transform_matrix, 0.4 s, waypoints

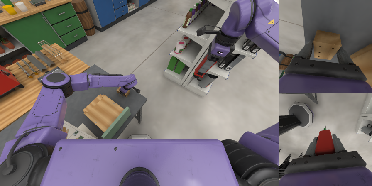R 451 -311 344, 0 0 -100, 90 -43 0, 46. L 506 129 21, 20 35 -92, -86 50 0, 77. Base. Head 0 60. Camera 117 -1 671, 50 0 -87, 0 -100 0
right matrix: 0.427 0.904 -0.002 0.451 0.904 -0.427 0.003 -0.311 0.001 -0.003 -1.000 0.344; gripper: 0.046
left matrix: -0.462 -0.864 0.201 0.506 -0.792 0.504 0.345 0.129 -0.400 0.000 -0.917 0.021; gripper: 0.077
base: 0.000 0.000 0.000
head: -0.001 1.052

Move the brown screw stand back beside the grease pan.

right matrix: 0.426 0.905 -0.002 0.451 0.905 -0.426 0.002 -0.310 0.001 -0.002 -1.000 0.346; gripper: 0.036
left matrix: -0.471 -0.858 0.202 0.506 -0.790 0.513 0.337 0.129 -0.393 -0.001 -0.920 0.021
base: 0.000 0.000 -0.001
